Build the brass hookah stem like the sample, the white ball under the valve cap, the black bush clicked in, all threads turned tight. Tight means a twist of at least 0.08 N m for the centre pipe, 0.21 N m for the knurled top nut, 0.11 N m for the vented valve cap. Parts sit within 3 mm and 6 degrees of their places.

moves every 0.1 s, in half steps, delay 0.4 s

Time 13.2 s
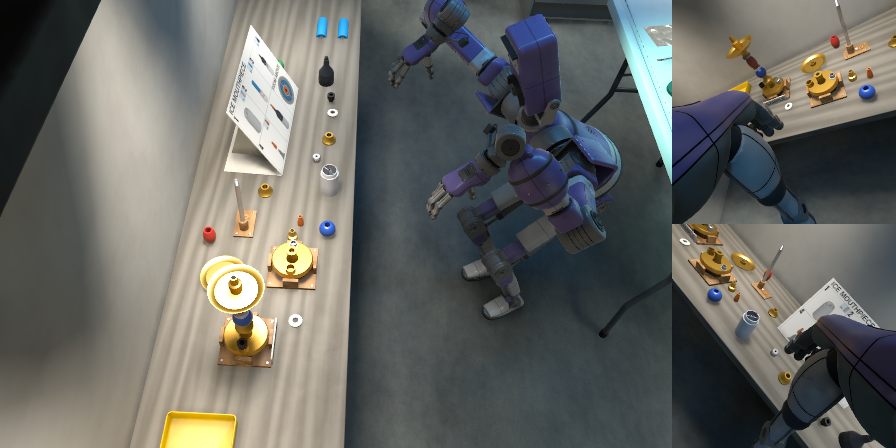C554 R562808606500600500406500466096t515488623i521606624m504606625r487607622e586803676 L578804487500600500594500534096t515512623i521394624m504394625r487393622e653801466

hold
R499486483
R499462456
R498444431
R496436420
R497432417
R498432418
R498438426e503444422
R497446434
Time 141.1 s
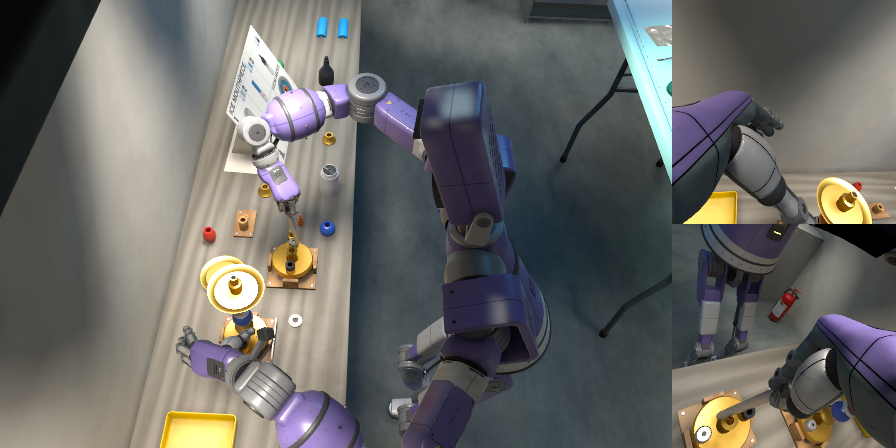C554 R476812487501600500562500421003t515535624i523549625m506556625r490543556e523761533 L451766376496564576600500505096t515512623i521394624m504394625r487393622e536774312

Re500464497
Rm500492496e501456494
Re498458491
Re500458490
Re499460488
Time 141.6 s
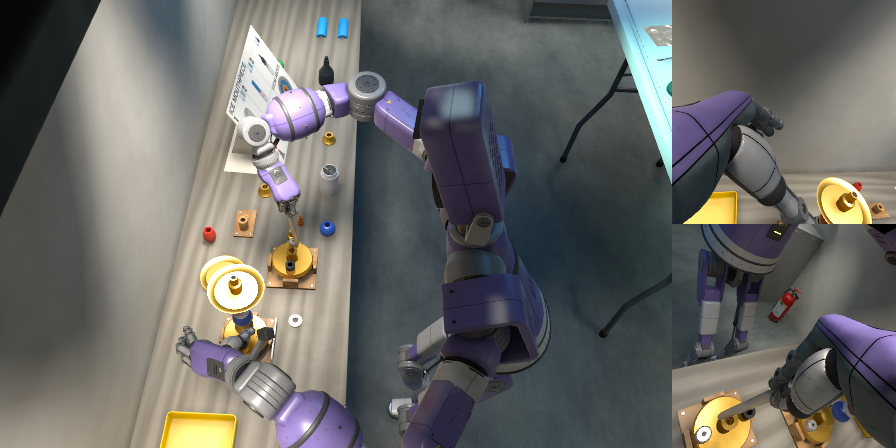C554 R476812487500600500562500421003t515535624i523549625m506556625r490543556e523760533 L451766376496564576600500505096t515512623i521394624m504394625r487393622e537774312

Re496460485
Re499462486
hold
hold
hold
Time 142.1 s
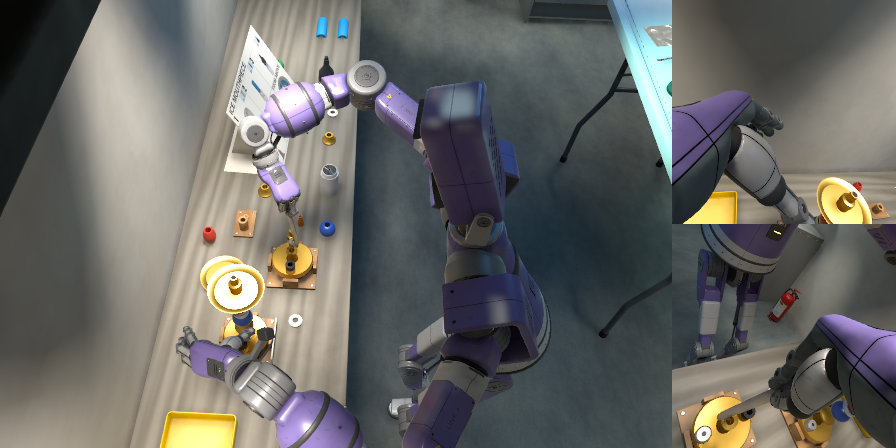C554 R476812487501600500562500421003t514535624i523548625m506557625r490543556e522749530 L451766376497564576600500505096t515512623i521394624m504394625r487393622e537774312

hold
R491502485500502503500
R484506472e486512488
R484512477e485520491
R493514490e494520499
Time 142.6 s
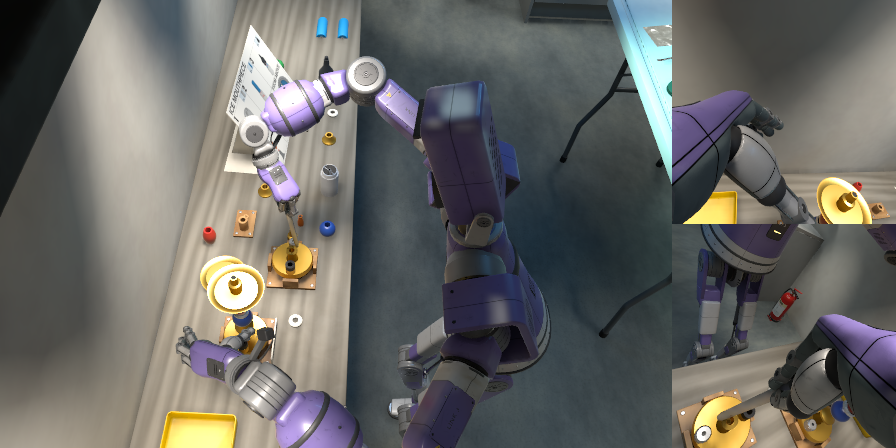C554 R476812487500600500561500421003t514535624i523548625m506557625r490543556e522744529 L451766376497564576600500505096t515512623i521394624m504394625r487393622e537774312

R499512498
R501502502
hold
hold
hold
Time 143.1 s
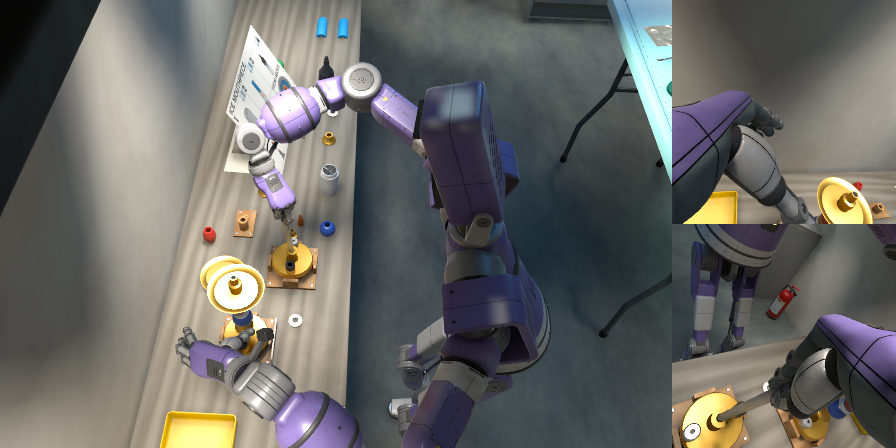C554 R473814483499600500561500421003t514535624i523548625m506557625r490543556e520748527 L451766376497564576600500505096t515512623i521394624m504394625r487393622e537774312

hold
Rt501512496m499491495
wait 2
R509500508
R517502515
R520502520e522510526
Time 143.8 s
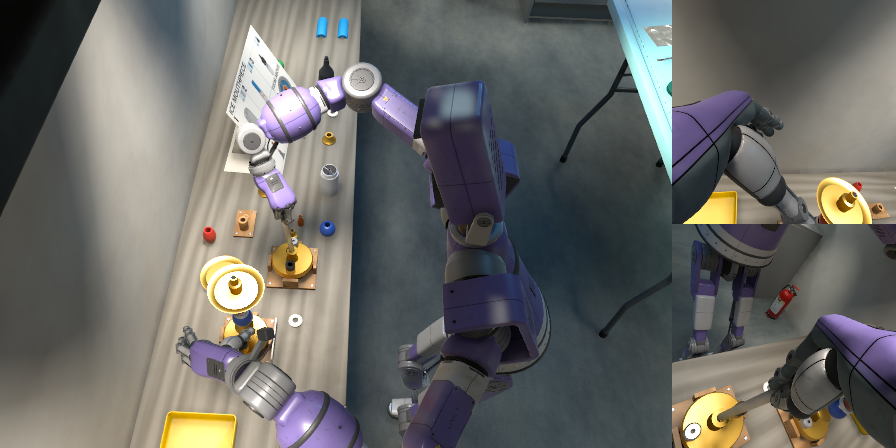C554 R473814483499600500561500421003t514535624i523548625m506557625r490543556e520748527 L451766376496564576600500505096t515512623i521394624m504394625r487393622e537773312

R519502518500506500500e522518529
R511502511500530500500e534524537
R502500503500558500500
R500500500500588500500
R500502497500610500500
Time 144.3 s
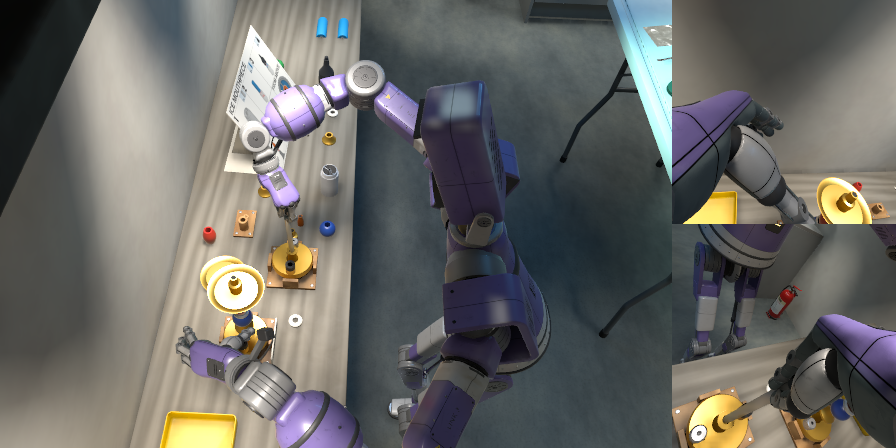C554 R476815485499600500561501421003t514535624i523548625m505557625r490543556e522749530 L451766376496564577600500505096t515512623i521394624m504394625r487393622e537773312

R499498496500614500500e581490549
R498498494499612498500
R496498495497600500500e557478524
R498498497498586501500
R498498497498578501500e526486508
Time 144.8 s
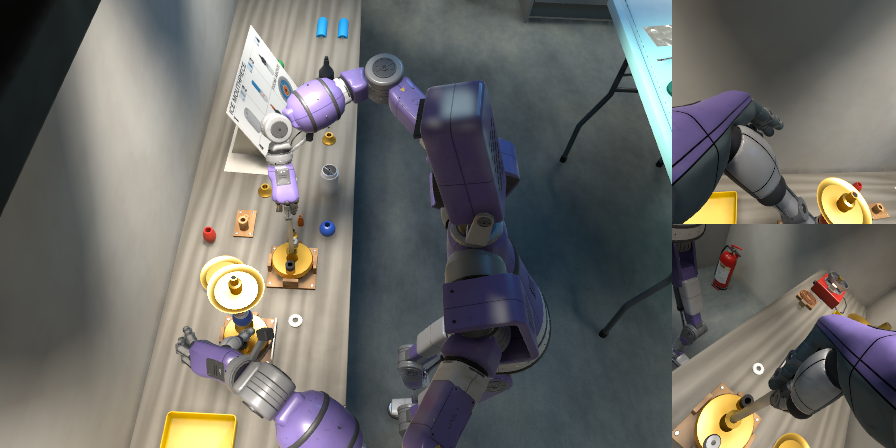C554 R477815487499600501508501400003t514534624i523548625m505556624r490543556e536752542 L451766376497564577600500505096t515512623i521394624m504394625r487393622e537773313

R498498497500576500500e516506508
R496498498500576500500e505524506
R496498501500578500500e496532505
R496498501498586501500e480536497
R494498502500600500500
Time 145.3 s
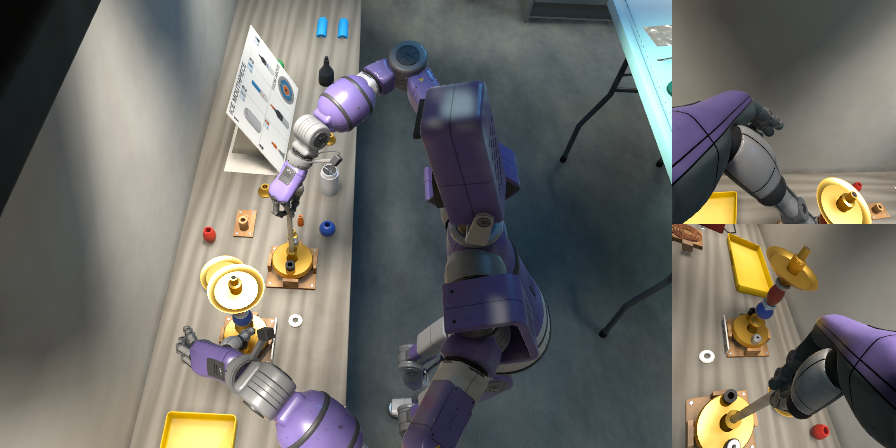C554 R476815486500600501431501428003t514534624i523548625m505556624r490543556e548748548 L451766376496564576600500505096t515512623i521394624m504394625r487393622e537774312

R495498504500614500500
R495498504500620500500
R496498505500624500500
R498498507500626500500e403478420
R499498506502626499500
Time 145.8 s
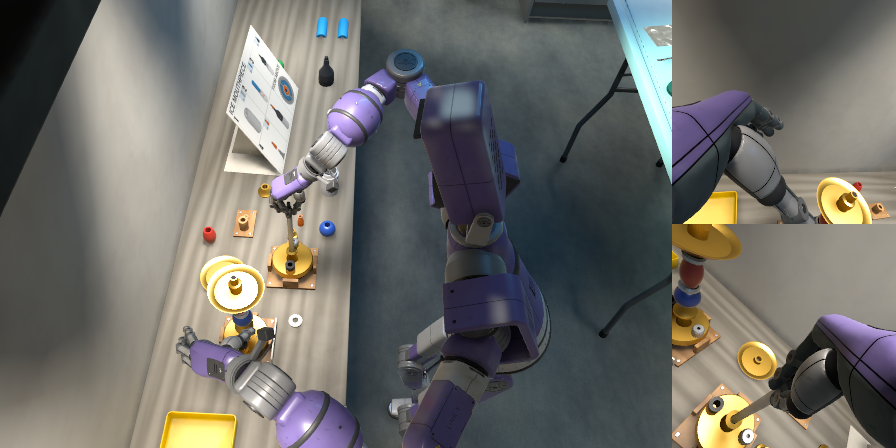C554 R476815486501600500400501493003t514534624i523548625m505556624r490543556e545754547 L451766376496564576600500505096t515512623i521394624m504394625r487393622e537774312

R502500506503622498500e427470418
R504500505503620498500e442458421
R504498505502602499500e462456434
R502498503502574499500
R502498503500540500500
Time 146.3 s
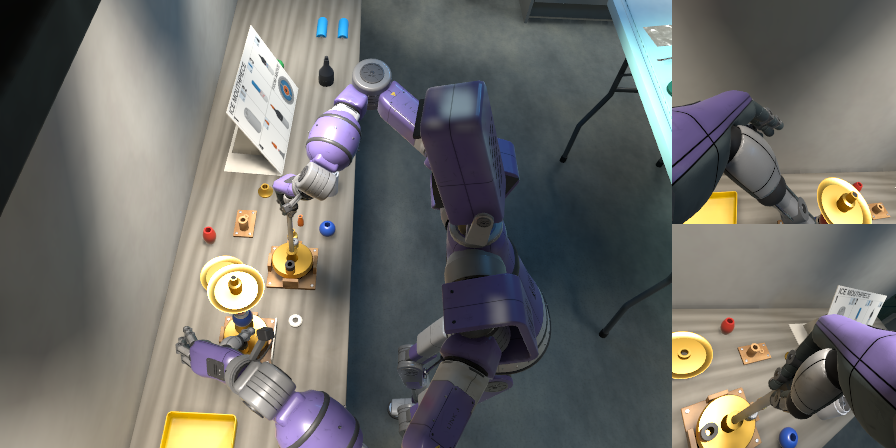C554 R475815487500600498446502584003t514534624i523548625m505556624r490543556e523751532 L451766376496564576600500505096t515512623i521394624m504394625r487393622e537774312

R501498502500514500500
hold
hold
hold
hold
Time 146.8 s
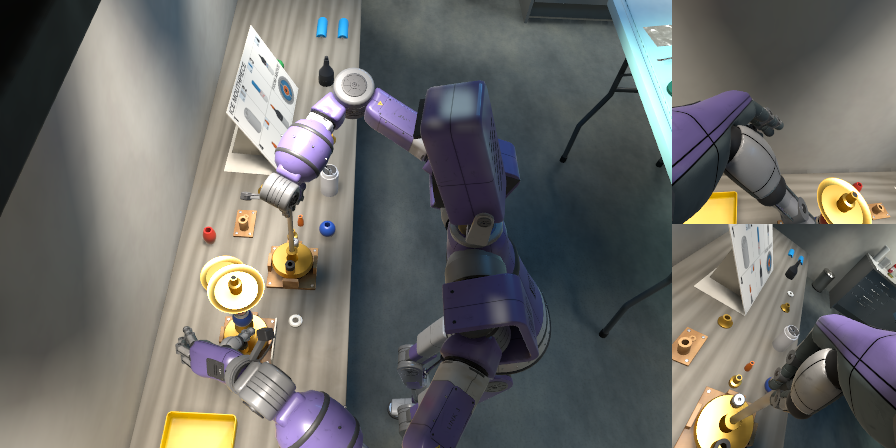C554 R475815488500600499520501598003t515534624i523548625m505556624r490543556e514745518 L451766376497564576600500505096t515512623i521394624m504394625r487393622e537773312

Rt500508497m500494497
Rt500502499i500501500m500499499
Rt500499500m500501500
R501500502500496500500t500499500i500502501m500502500
R500500500500472500500t500499500i500504501m500502500
R499500498500442500500t500498500i500505501m500503500e517484519
R499498498500410500500t500494500i501513501m500507501r500499502
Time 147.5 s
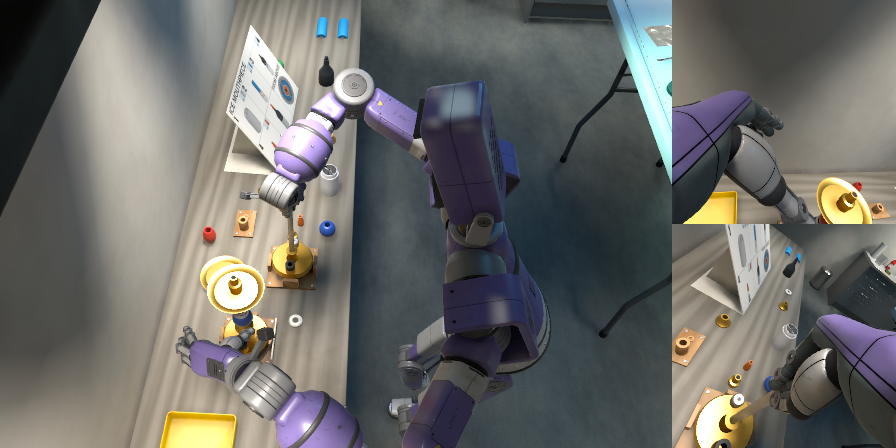C554 R475815488500600499520501598004t514533624i523548625m505557624r490543556e514745518 L451766376496564576600500505096t515512623i521394624m504394625r487393622e537773312

R498498497500390500500t501493500i501516499m500506501r500499505
R499498496501378502500i501521497m501504500r500499505e561494566
R499500496501376502500t501500500i501510499m501501500r500499506
R501500494500376500500t500503500i500503501r500499505e588514581
R502500493499378498500t500504500i500497501r500499504e593540582
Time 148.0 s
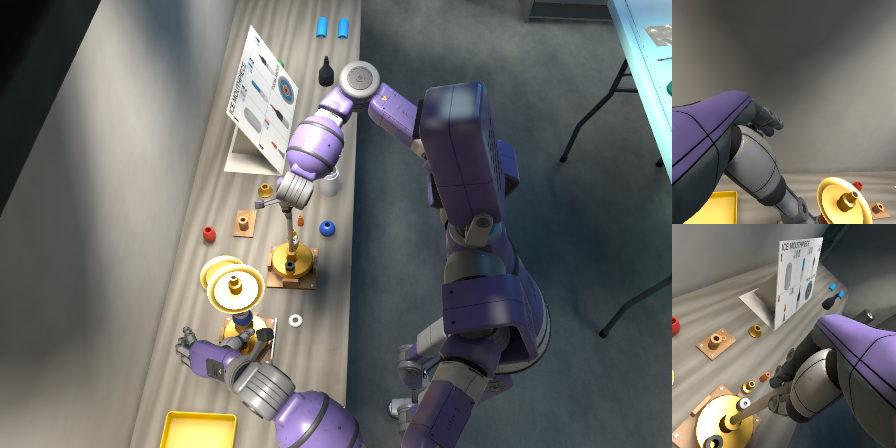C554 R475815488501600499474501597015t514528624i523554626m505563625r490542557e517743522 L451766376497564577600500505096t515512623i521394624m504394625r487393622e536774312

R502498496498384501500i500497501
R503500498498390501500r500500501
R502498499498400501500r500500501
R502500499498410501500e539510518
R500500500498420501500
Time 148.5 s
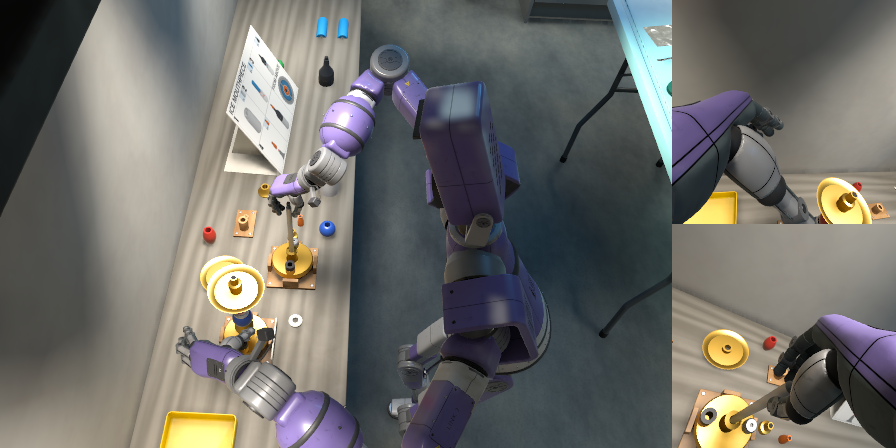C554 R475815486502600501403501523023t515528624i524566625m506565625r490540565e536746541 L451766376497564577600500505096t515512623i521394624m504394625r487393622e536774312

R500498500498420501500e505514504
R501502502500420500500e490532500
R501498502500418500500e480544497
R501498502500408500500e467548490
R504502502500394500500
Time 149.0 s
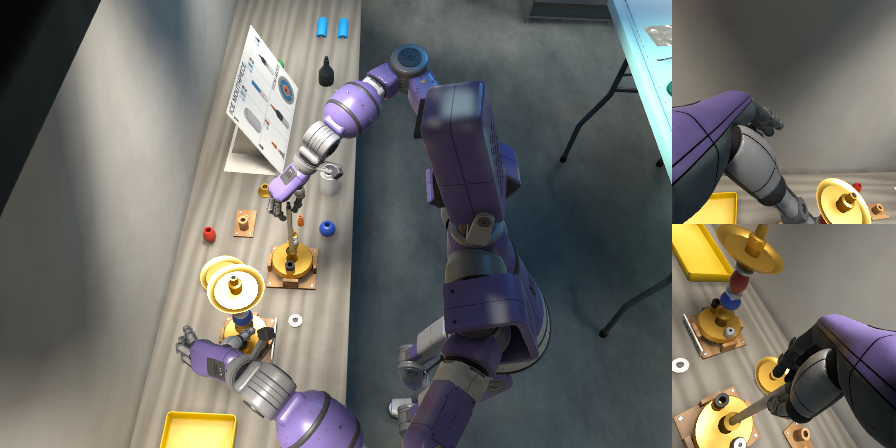C554 R476815486500600501417500444021t515529624i524565626m506565625r490540566e549751549 L451766376496564577600500505096t515512623i521394624m504394625r487393622e537773312

R503500500500382500500
R503498500500378500500
R503498500500386500500
R501498502500404500500
R500500503503434500500
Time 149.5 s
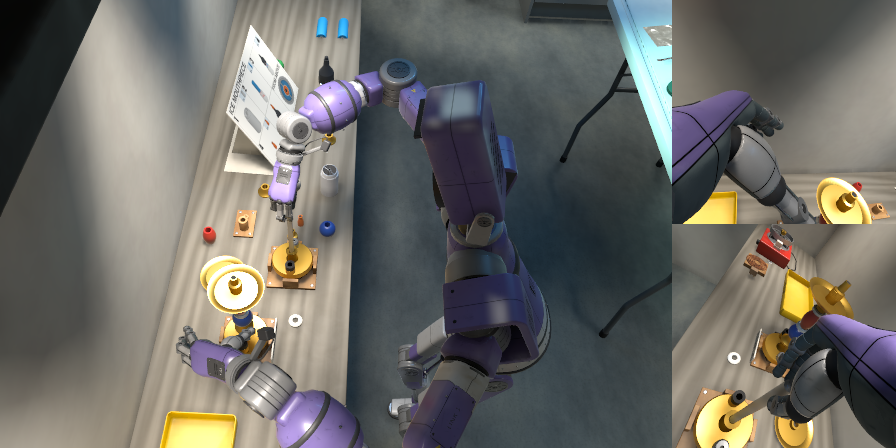C554 R476815486499600501483501401021t515529624i524565626m506565625r490540566e543761547 L451766376496564576600500505096t515512623i521394624m504394625r487393622e537773312

R500500503503470500500
hold
R500500500
hold
Rt500504500i500494500m500495500
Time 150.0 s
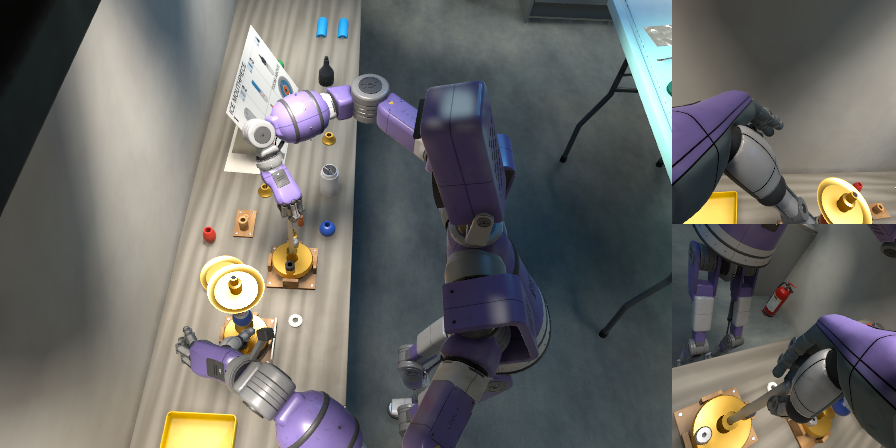C554 R476815487499600500559500419021t515529624i524565626m506565625r490540566e525763535 L451766376496564576600500505096t515512623i521394624m504394625r487393622e537773312

R500500500500498500500
Rt500504500i500494500m500495500
R500500500500500500500t500499500i500493500m500495500
Ri500494500m500495500
Ri500493500m500495500
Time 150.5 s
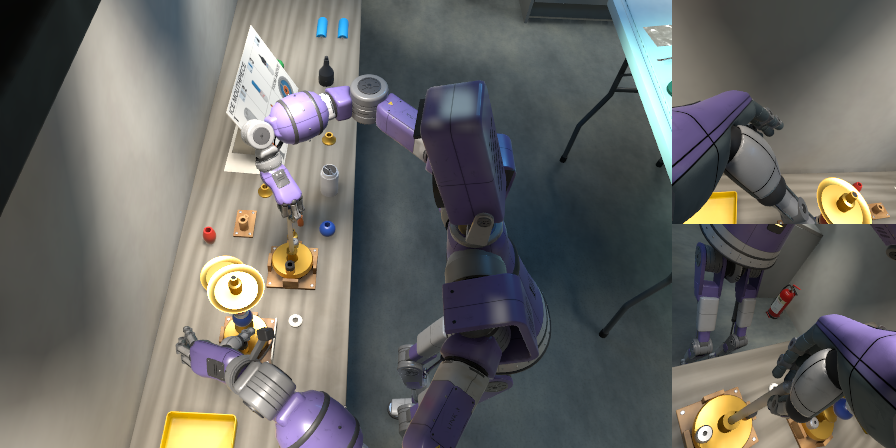C554 R477815487499600500560501420018t515530624i524562626m506563625r490540566e525763534 L451766376496564576600500505096t515512623i521394624m504394625r487393622e537773312

Ri500495499m500495500
Rm500495500
R500500500500516500500t500506499i499496499m500498499e510492510
R498500501500544500500t500511497i498496498m500497497r500500497
R498500501500574500500t501514496i498494497m499496496
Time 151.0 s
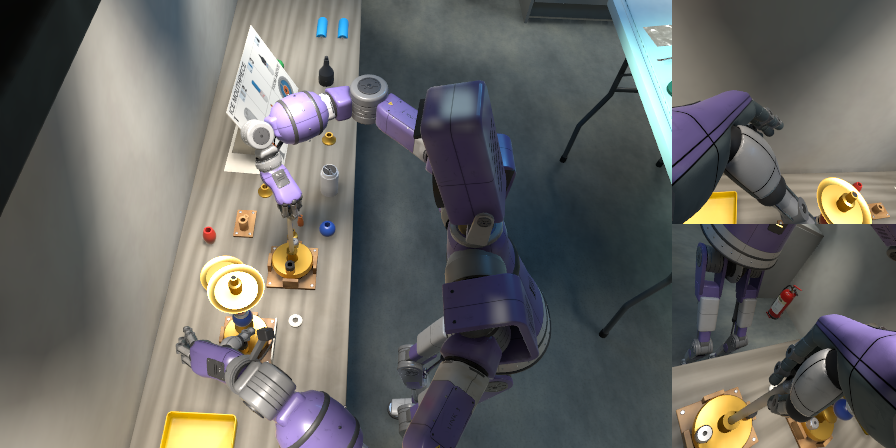C554 R477815487499600500560501420010t515530624i524553626m506555626r490540566e524763534 L451766376496564576600500505096t515512623i521394624m504394625r487393622e537773312

R498500501500600500500t501511497i498495498r500500497
R497500500498614501500t502511497i499494498m499493497r500500497e584492554
R497500500498614501500t502511497i498493498m500492497r500500497
R497500500498610501500t502513496i498492496m500491496
R498500501498600501500t502514496i497492497m500491496r500500497
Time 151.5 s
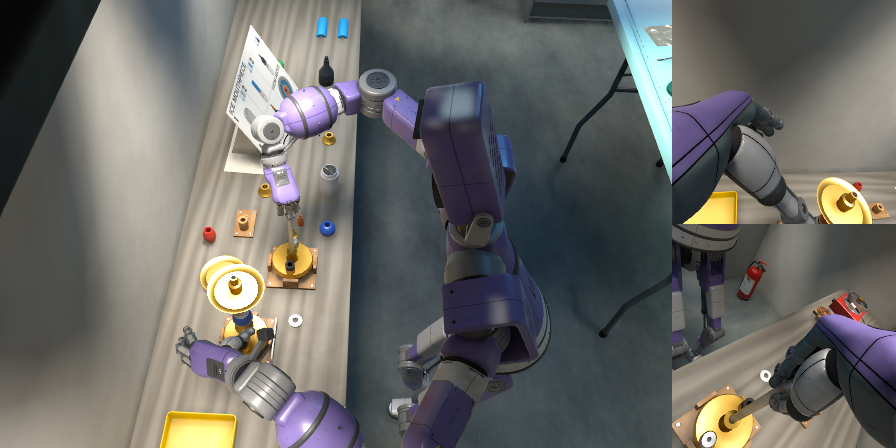C554 R476815487499600501527501404006t514532624i524551625m506555625r490540563e530763539 L451766376497564577600500505096t515512623i521394624m504394625r487393622e537774312

R498500501498594501500i498492497m499491496
R498500501498590501500t503515496r500501497
R498500501500590500500
R498500501500592500500
R498502501500598500500r500501499
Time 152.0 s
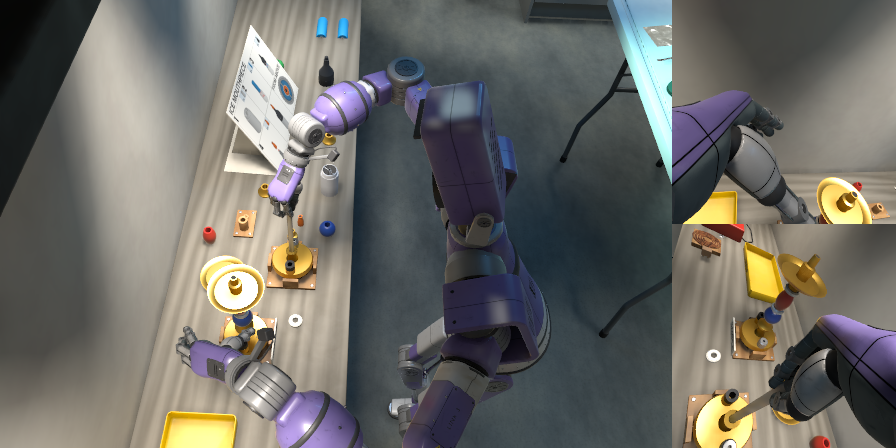C554 R476815487500600501438501422005t514533624i523550625m507555625r490541559e548761549 L451766376497564577600500505096t515512623i521394624m504394625r487393622e537774312

R500502503498606501500e445492474
R498500504498616501500
R498500504500620500500m500490495r500501499
R500502503500624500500e398492433
R501502502500622500500e405484426
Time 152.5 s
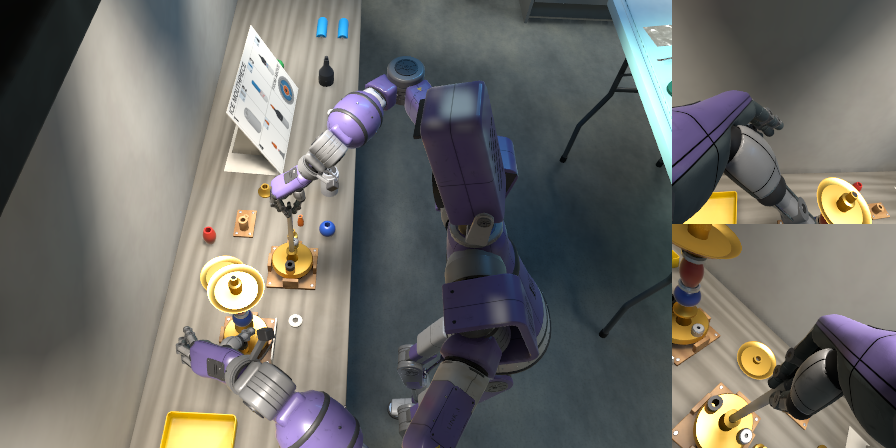C554 R476815487501600500400501492004t515534624i524549625m506555626r490542557e547761549 L451766376496564576600500505096t515512623i521394624m504394625r487393622e537774312

R501502502500624497500e417456418
R504502502500622497500e431430414
R504502502502612499500e450426422
R503500500502594499500e467442437
R503500500500562500500e483460458
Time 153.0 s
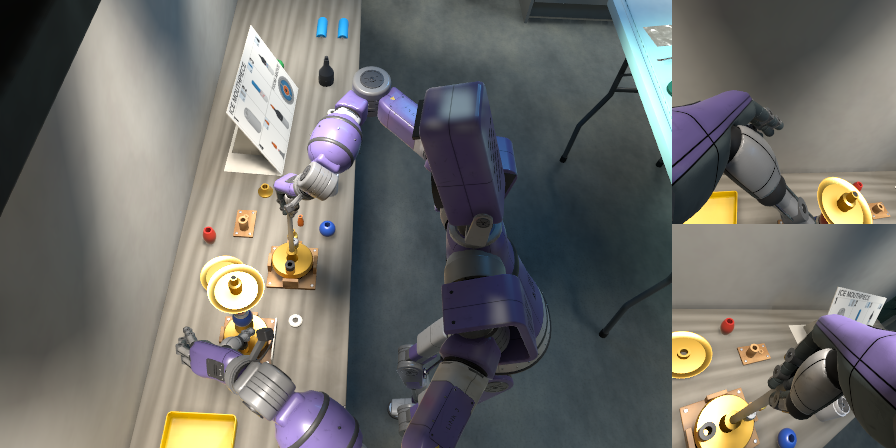C554 R475815487500600499444501583004t515533624i524549625m507555626r490543556e526758535 L451766376497564576600500505096t515512623i521394624m504394625r487393622e536774312

hold
R501500502500506500500
R500500500t502509497i498495498m499493497
Rt502510497m499492497
Rt501505499i499497499m499496499
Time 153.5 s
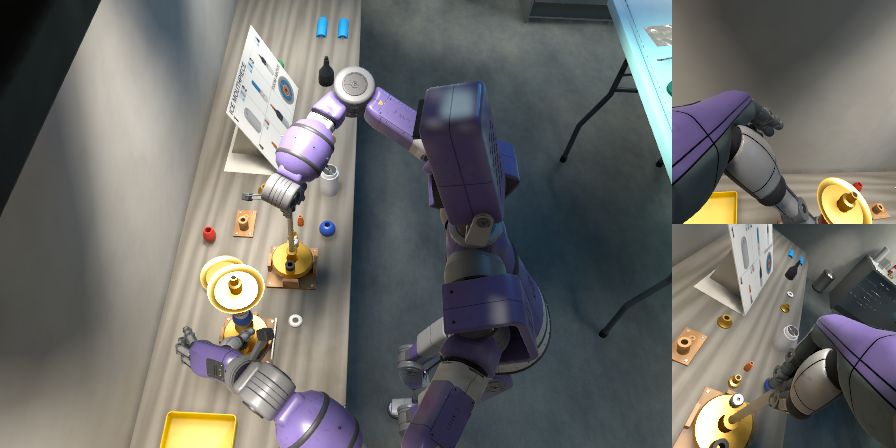C554 R476815488500600499520501598004t515533624i524549625m507555625r490543556e514743518 L451766376496564576600500505096t515512623i521394624m504394625r487393622e537774312

Rt500501500i500499500m500501500
Rt500499500i500501500
Rt500499500i500502500m501502500
R500502500500482500500t500498500i500504501m500502500
R500502500500454500500t500498500i500505500m500504500
R500500500500422500500t500493500i501513499m500509500r500498504
